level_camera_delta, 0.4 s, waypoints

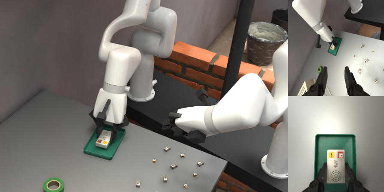R -50 1069 1220, -12 94 -31, -96 -2 29, 39. L 153 893 1054, -59 64 49, 77 62 13, 40. Camera 1108, 4 60 80, 100 -7 0

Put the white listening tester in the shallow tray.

R501506500499500500490 L500500500
